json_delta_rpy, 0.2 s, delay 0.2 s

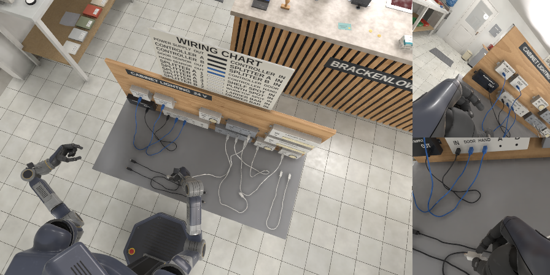R 454 -20 99, -34 66 -67, 88 -3 -47, 0, tips 15 36 123, 16 57 125, 6 45 63, -10 43 56, -22 42 51. L 401 446 180, 34 -93 -14, -94 -34 0, 19, tips 15 -23 124, 15 -71 125, 7 -43 74, -10 -40 66, -22 -39 59. Base. Camera 312 -255 1402, 30 10 -95, 34 -94 0

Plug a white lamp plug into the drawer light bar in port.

{"right": {"position": {"x": 0.2, "y": -21.6, "z": 6.6}, "rotation": {"roll": 0.5, "pitch": 4.4, "yaw": -6.3}}}
